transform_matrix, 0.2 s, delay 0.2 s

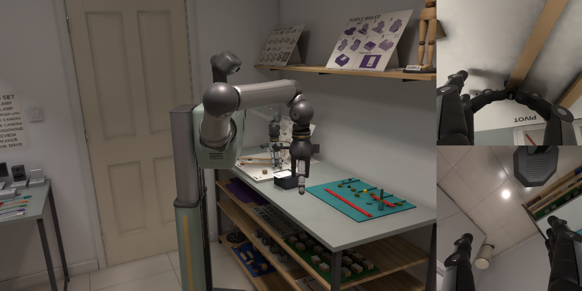R 378 -346 351, 0 -1 -100, 0 100 -1, 126, tips 0 -75 145, 23 74 147, 0 74 147, -23 74 147. L 249 741 46, 1 -4 -100, -23 97 -4, 11, tips 0 17 128, 23 -78 145, 0 -11 130, -23 -79 145. Base. Camera 338 -1481 800, -20 94 -27, 98 19 -5
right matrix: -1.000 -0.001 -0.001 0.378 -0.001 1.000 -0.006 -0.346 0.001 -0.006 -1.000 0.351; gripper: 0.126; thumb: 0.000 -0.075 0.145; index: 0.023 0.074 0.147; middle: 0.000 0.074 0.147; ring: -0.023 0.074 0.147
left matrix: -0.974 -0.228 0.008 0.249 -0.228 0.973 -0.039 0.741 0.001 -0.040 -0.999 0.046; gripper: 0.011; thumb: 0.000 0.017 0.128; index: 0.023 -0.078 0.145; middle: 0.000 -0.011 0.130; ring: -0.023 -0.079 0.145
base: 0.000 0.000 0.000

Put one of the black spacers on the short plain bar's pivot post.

left matrix: -0.974 -0.228 0.009 0.249 -0.228 0.973 -0.038 0.741 0.000 -0.039 -0.999 0.041; gripper: 0.000; thumb: 0.000 0.015 0.127; middle: 0.000 -0.007 0.128; ring: -0.023 -0.078 0.145
